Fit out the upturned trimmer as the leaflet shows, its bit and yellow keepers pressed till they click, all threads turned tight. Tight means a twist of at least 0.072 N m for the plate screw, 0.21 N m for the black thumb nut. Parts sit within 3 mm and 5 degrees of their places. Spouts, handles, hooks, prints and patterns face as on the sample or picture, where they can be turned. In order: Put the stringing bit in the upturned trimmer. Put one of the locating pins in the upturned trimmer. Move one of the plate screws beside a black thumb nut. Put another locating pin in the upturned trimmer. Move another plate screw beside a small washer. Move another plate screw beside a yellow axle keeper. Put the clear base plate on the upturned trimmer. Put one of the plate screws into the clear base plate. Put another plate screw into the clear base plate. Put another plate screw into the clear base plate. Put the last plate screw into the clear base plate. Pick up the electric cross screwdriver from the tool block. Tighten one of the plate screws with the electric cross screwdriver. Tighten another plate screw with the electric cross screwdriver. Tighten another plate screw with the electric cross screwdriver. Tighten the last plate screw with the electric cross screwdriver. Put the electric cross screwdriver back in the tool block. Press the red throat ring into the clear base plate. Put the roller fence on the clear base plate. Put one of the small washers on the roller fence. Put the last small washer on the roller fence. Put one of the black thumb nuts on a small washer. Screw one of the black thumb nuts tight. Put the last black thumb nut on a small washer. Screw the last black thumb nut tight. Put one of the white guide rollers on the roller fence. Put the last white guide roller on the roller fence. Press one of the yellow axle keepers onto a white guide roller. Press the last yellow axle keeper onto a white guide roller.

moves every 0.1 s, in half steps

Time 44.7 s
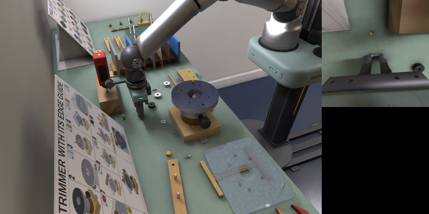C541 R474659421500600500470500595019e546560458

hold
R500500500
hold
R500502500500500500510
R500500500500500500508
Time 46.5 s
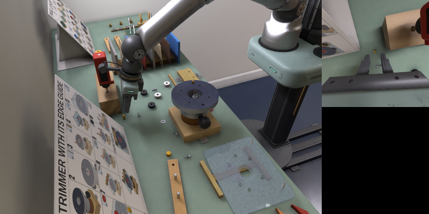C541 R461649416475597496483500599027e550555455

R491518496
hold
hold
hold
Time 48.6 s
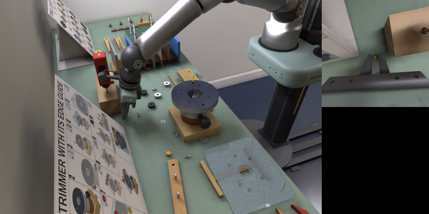C541 R460656415474597496483500599016e548560454

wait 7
R500502500
hold
hold
R500488500
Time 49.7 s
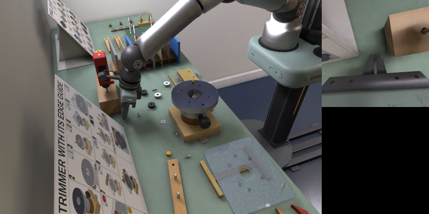C541 R460656415474597496483500599006e548560454

R504472498
R515454494
R527440491
R542424487
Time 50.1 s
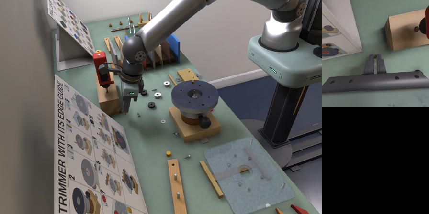C541 R463646414474596496483500599006e552553454

R552414484
R563416480
R573424477
R581436473
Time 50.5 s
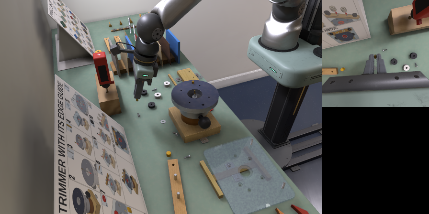C541 R477628410474596495483500599006e564537455

R587448471
R593458470
R596466470
R600478468
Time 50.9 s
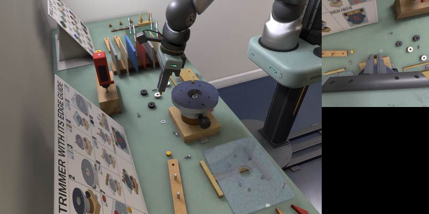C541 R497618403474596495483500599006e579526455

R601486466
R601494466
R596500470e558480494
R573512477
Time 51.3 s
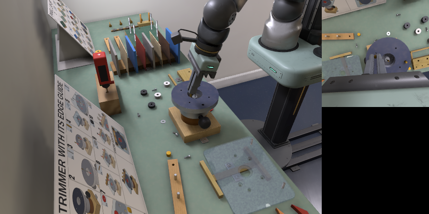C541 R520616396474596496483500599006e593519455

R548522484
R523522493
R507516498
R500510500
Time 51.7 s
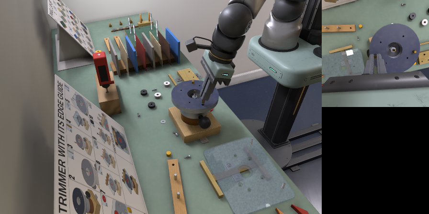C541 R526621394474597496483500599006e596519453

hold
hold
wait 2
R500502500
R500506500
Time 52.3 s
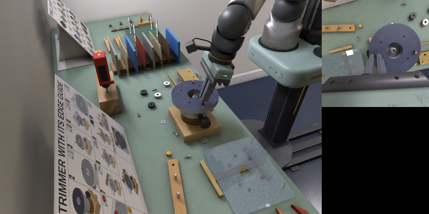C541 R526621394474597496483500599006e596520453

R500510500
R500510500
R500510500
R500512500
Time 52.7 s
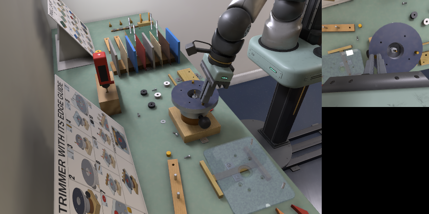C541 R526623394474596496483500599006e595520453

R500514500
R502516501
R502518501
hold
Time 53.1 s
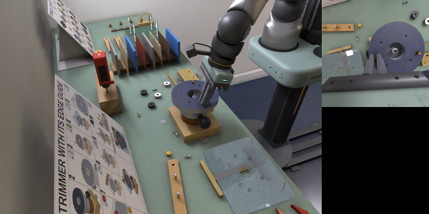C541 R526625394474596495483500599006e595521452

R500506500
R500500500
hold
hold
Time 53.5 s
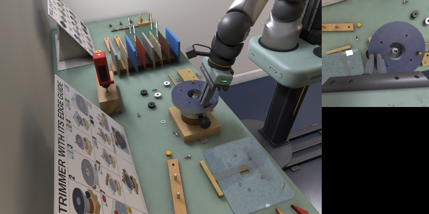C541 R526625394474597496483500599006e595521452

R500500500500500500510
R500500500500500500509
hold
hold
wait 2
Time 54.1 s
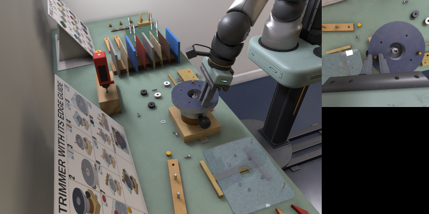C541 R526625394474597496483500599015e595521452

R503496500502500491500
R504490501503500482500
R502488501503500477500
R503490500504500475500
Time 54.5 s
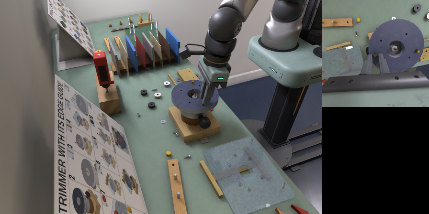C541 R527623394488599498483500599015e591522453

R498496499504500478500
R496502499503500482500
R496502499501500488500
R497502500500500493500
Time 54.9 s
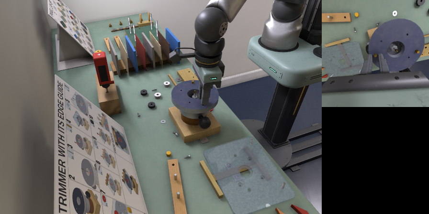C541 R526623394499600500483500599015e585525452

hold
hold
hold
R498502499500500500484
hold
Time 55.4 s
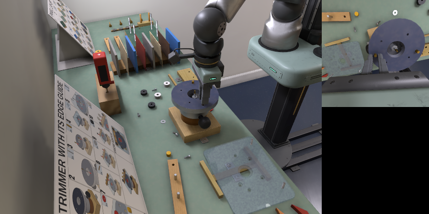C541 R526623394500600500483500599000e584526452

R500502500
R502502501
R500504500
R500508500
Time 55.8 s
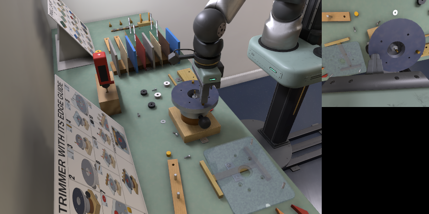C541 R526624394500600500483500599000e584526451

R500510500
R500512500
R500516500
R500518500
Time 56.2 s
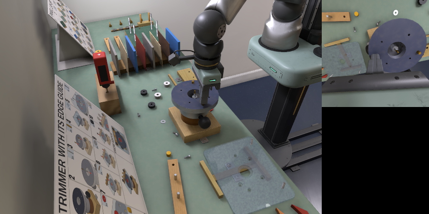C541 R526625394500600499483501599000e584526451

R500520500
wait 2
R500506500
R497492500
R480480497501498498500
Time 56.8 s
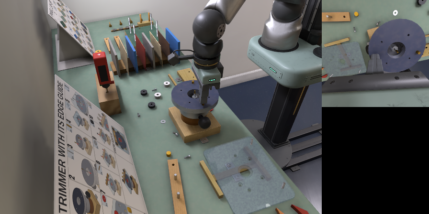C541 R525623394500600500483500599000e584526451

R458474496501494498500
R429488494504490495500
R410504492503484492500
R403528492503482490500
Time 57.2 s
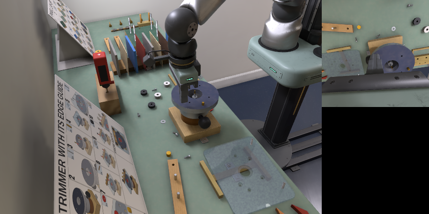C541 R509622392505600503473499596000e573535449

R412546493503482490500
R432568494503482490500
R451584495502482491500
R472592497502482491500
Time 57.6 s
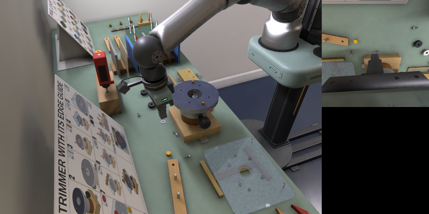C541 R495638391513599506460499592000e557558444

R488592499503484492500
R496578499501490496500
R500558500500494497500
R500536500
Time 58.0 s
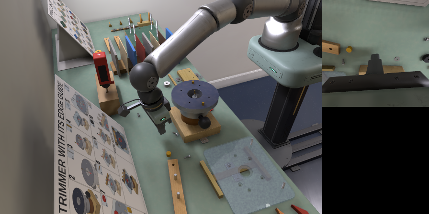C541 R494654391516598508453500589000e552572442

R498520499
R500506500
hold
hold
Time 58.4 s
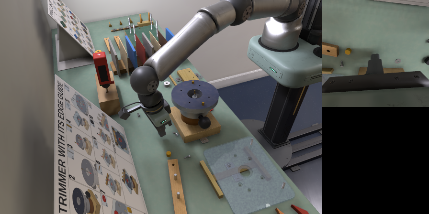C541 R494655391516598508454500589000e552573442

hold
R512502504500500500527
R527504511
R535504514
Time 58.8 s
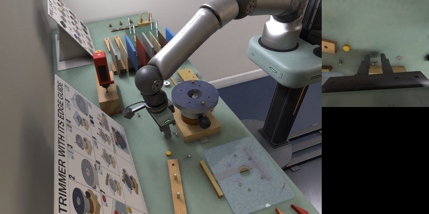C541 R498656393516598508454500589027e554569442

R535508514
R529514512
R520516507
R509516504
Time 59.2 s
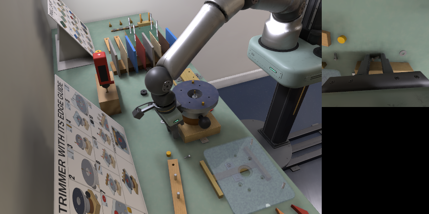C541 R504659395516598508453500589027e557562443

R503510500
R500504500
hold
hold
R500500500500500500473
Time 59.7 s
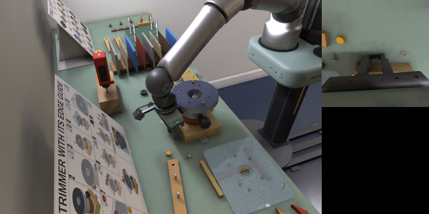C541 R504660395516598508453500589027e557562442

hold
hold
hold
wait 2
R486486505499502502500
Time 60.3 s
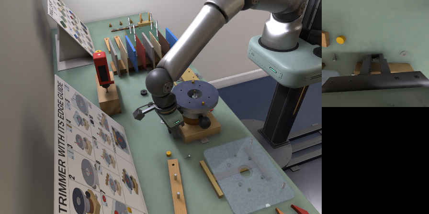C541 R504660395516598508454500589019e557562442

R469474514498504506500
R441478528496506509500
R418490538495508514500
R407500543493510515500
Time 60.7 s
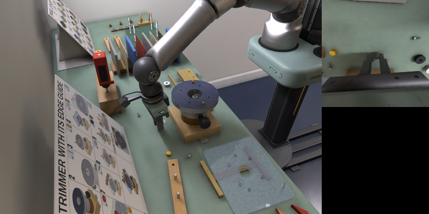C541 R489656402508600504459499591019e553562447

R411502541493510515500
R429508534494508511500
R450514522497506508500
R474516511
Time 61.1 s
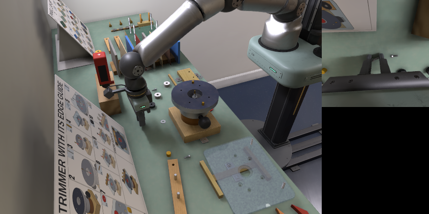C541 R475658408501600501464500593019e547566451

R493514502499500502500
R500508500499500502500
hold
hold
hold
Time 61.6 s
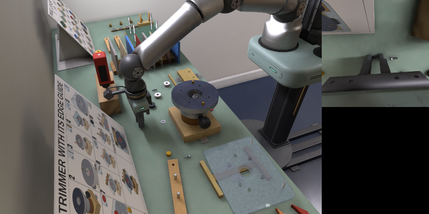C541 R475659408500600500464500593019e547567451

R501500498500500500510
R501500498500500500508
hold
hold
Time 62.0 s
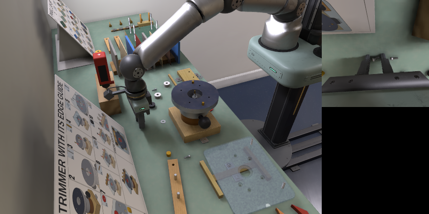C541 R475659408500600500464500593027e547567451

hold
hold
hold
hold
R500490500
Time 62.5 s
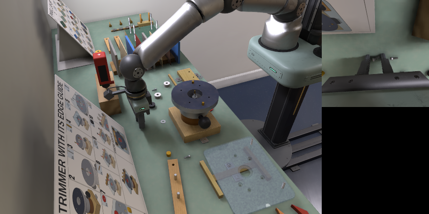C541 R475659408500600500464500593027e547567451

R500476500
R500456500
R502440497
R517426485500504500500
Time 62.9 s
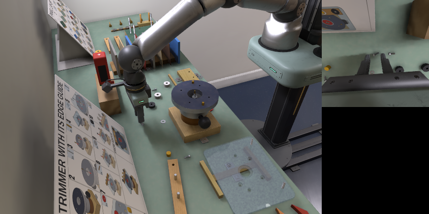C541 R475650408500600500464500593027e548562452

R533424470500506500500
R549438452500506500500
R562460439
R569476432501504498500
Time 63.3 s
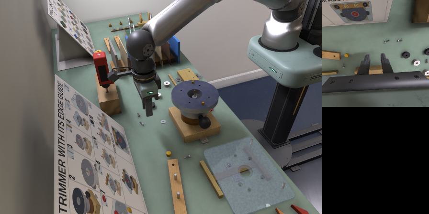C541 R485637398500600500467500595027e556553449

R572488432501506498500
R572496432500506500500
R572504432500506500500
R571516433500506500500
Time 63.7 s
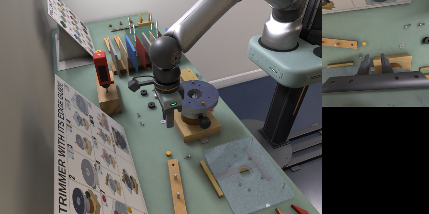C541 R502635382500600500472500596027e565551441

R566528437500506500500
R550550450
R535568467500504500500
R518566483
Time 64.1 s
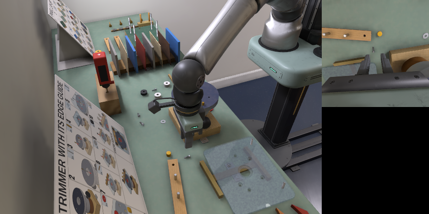C541 R513646371500600501476499597027e570556434

R506552495
R500534500
R499518502
R499506502
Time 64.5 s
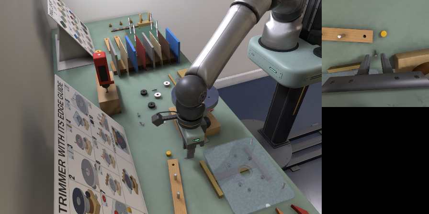C541 R514654371500600500476500597027e569560433

R500502500
hold
R500500500
R500504500500500500493
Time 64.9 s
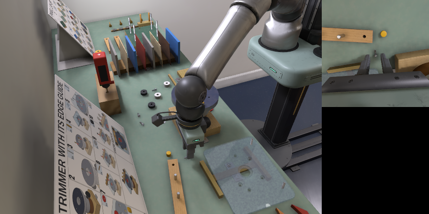C541 R514654371500600500476500597027e569560433

R500518500500502500500
R500530500
R500528500
R500518500e503510492
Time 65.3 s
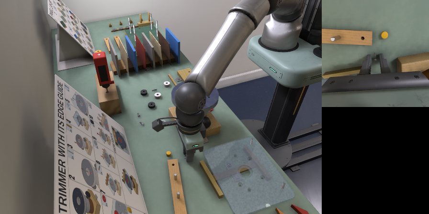C541 R514660371500600500477500597020e568563432

R500508500
hold
hold
R501502498500500500480
hold
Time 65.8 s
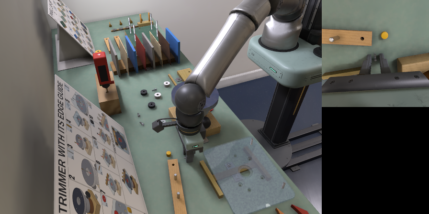C541 R514660371500600500477500597018e569563431

hold
hold
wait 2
R499486502500494500500
R499472502500484500500
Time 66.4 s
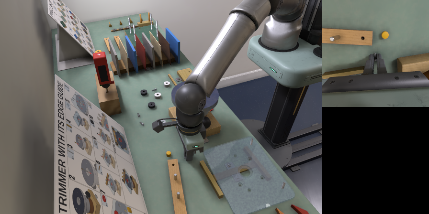C541 R514659371500600500475500597008e569563431

R500468500500474500500
R498474499500468500500
R496476502500466500500
R495478504500464500500
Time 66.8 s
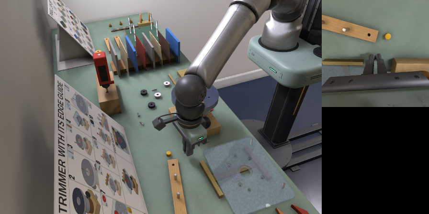C541 R514653371500600500453500588008e569559433

R492480504500464500500
R492482504500466500500
R488484506500466500500
R487488508500466500500
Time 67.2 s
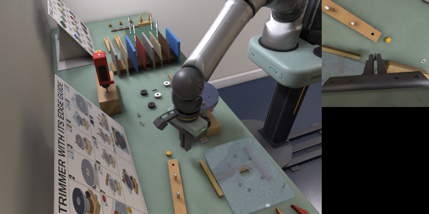C541 R512649372500600500431500572008e567558436

R486490509500464500500
R483492509500464500500
R483494509500466500500
R483498509500466500500
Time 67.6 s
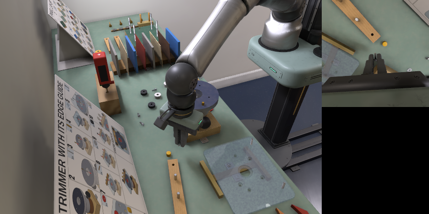C541 R508647374500600500414500551008e564558438

R482498511500464500500
R482500511500464500500
R483500509500466500500
R483500509500466500500
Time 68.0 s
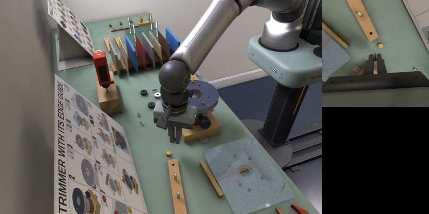C541 R504647376500600500403500525008e560559441

R480500510500466500500
R480500510500466500500
R482500511500464500500
R482500511500464500500
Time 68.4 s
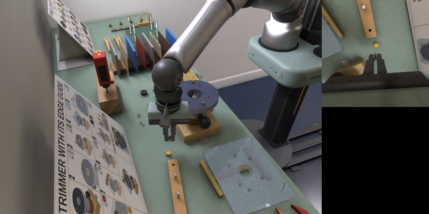C541 R500647378500600500400500498008e557561443

R482500511500466500500
R482500511500466500500
R472500517500468500500
R461504521500472500500
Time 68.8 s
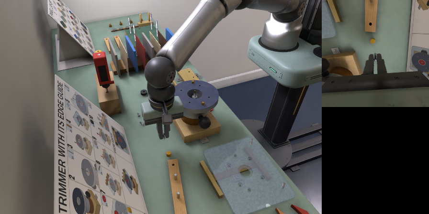C541 R495647381500600500404500472008e554563445

R449524527500482500500
R444544530
R464554521
R487548508
